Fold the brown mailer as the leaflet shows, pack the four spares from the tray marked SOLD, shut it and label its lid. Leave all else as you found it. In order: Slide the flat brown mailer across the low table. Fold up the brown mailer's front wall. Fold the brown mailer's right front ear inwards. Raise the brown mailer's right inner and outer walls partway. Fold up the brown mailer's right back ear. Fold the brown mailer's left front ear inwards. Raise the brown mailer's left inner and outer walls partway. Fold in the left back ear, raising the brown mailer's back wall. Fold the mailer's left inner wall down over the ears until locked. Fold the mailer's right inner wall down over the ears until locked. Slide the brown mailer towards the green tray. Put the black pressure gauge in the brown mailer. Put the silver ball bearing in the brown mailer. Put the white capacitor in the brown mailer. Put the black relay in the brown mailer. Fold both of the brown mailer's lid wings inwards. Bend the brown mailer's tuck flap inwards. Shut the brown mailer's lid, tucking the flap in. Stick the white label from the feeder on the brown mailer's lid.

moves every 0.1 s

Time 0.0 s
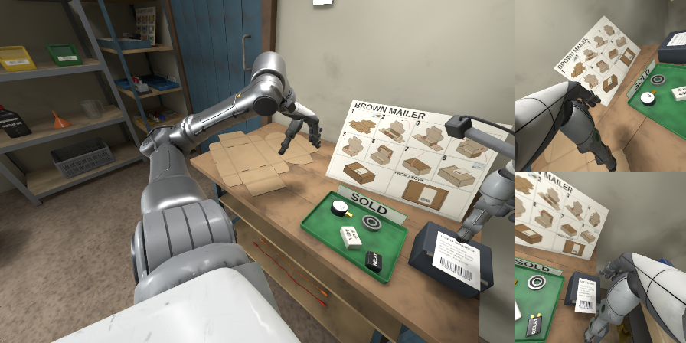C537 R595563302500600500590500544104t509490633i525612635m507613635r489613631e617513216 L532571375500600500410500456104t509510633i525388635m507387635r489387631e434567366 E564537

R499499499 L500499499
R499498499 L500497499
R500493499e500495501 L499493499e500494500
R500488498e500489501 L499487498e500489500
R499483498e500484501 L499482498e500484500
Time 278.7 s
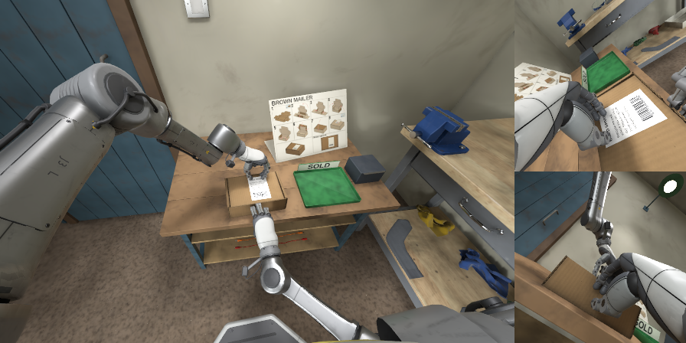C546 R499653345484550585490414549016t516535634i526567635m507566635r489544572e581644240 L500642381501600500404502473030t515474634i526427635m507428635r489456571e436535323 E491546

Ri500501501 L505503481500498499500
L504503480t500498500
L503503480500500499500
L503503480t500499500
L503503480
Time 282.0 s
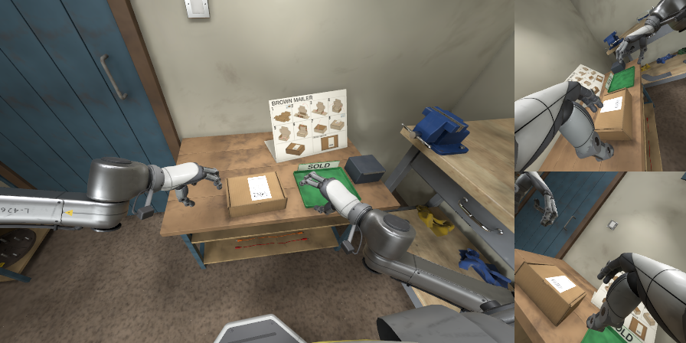C546 R543620342467577554460436566074t511506634i525596635m507596635r489544572e642600248 L461610335519597517426526437074t511494633i526404635m507404635r489456571e358540274 E491546

hold
L501500501500500500500
L500499499
R500499498501500500500
R500499499
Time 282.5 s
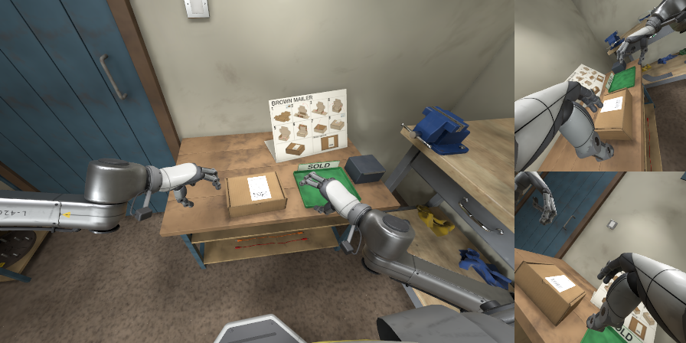C546 R543620342467577555460436566074t511506634i525596635m507596635r489544572e641600247 L461610334520596517427526437074t511494633i526404635m507404635r489456571e357540273 E491546

L500500499
hold
hold
R499499498
R499498497
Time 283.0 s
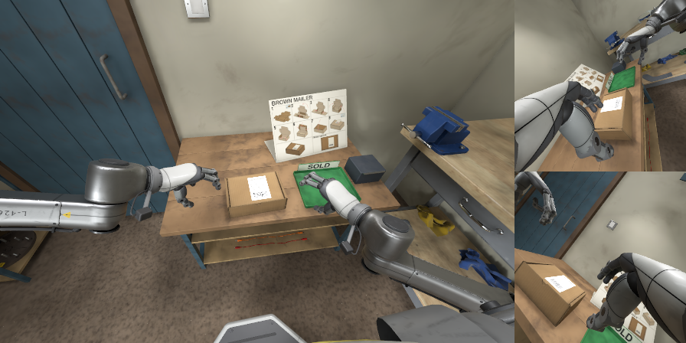C546 R543620341467577555460436566074t511506634i525596635m507596635r489544572e641600247 L461611334520597517427526437074t511494633i526404635m507404635r489456571e357540273 E491546

R500498498
hold
hold
hold
hold
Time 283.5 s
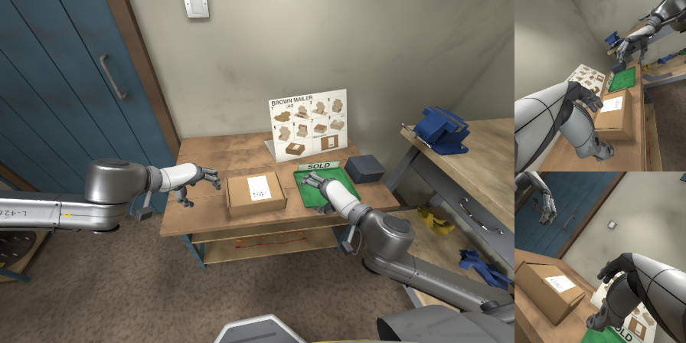C546 R543620341467577555460436566074t511506634i525596635m507596635r489544572e641600247 L461611334520597517427526437074t511494633i526404635m507404635r489456571e357540273 E491546

hold
hold
hold
hold
hold
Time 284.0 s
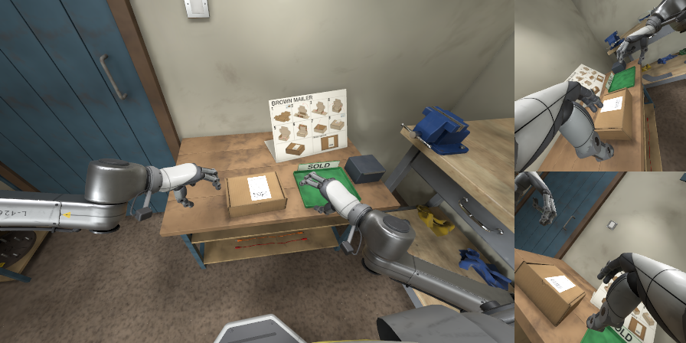C546 R543620341467577555460436566074t511506634i525596635m507596635r489544572e641600247 L461611334520597517427526437074t511494633i526404635m507404635r489456571e357540273 E491546

done
